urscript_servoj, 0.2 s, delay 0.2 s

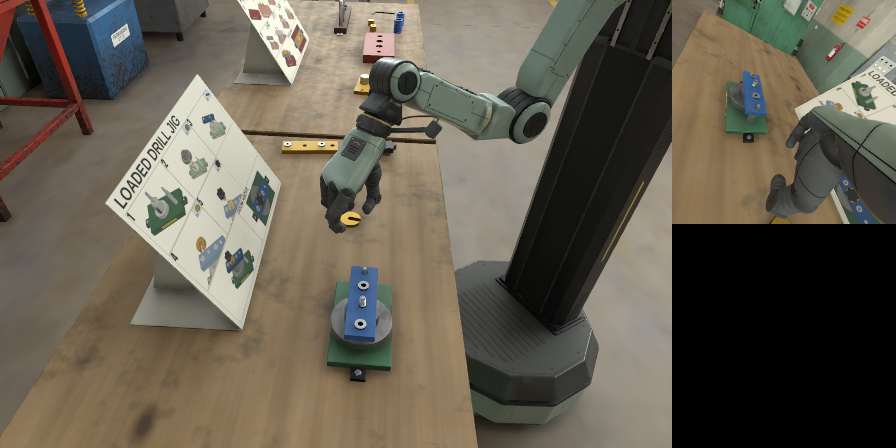R joints 4 16 103 15 -85 -20, 653 30 81, 0 2 -100, 94 33 1, 32, tips 21 21 132, 21 93 136, 8 53 90, -14 48 80. Torso joints 702. Base. Camera 1001 608 649, -36 -67 -65, -88 47 0
servoj([0.0736, 0.2765, 1.8034, 0.2629, -1.4766, -0.3453])
rq_move(183)
set_thumb([0.021, 0.021, 0.132])
set_index([0.021, 0.093, 0.136])
set_middle([0.008, 0.053, 0.090])
set_ring([-0.014, 0.048, 0.080])
set_torso([0.702])
set_base([0.000, 0.000, 0.0000])

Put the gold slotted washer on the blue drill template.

servoj([0.1473, 0.1693, 1.8474, 0.1527, -1.3908, -0.2201])
rq_move(186)
set_thumb([0.021, 0.022, 0.130])
set_index([0.021, 0.091, 0.132])
set_base([0.000, 0.000, 0.0001])
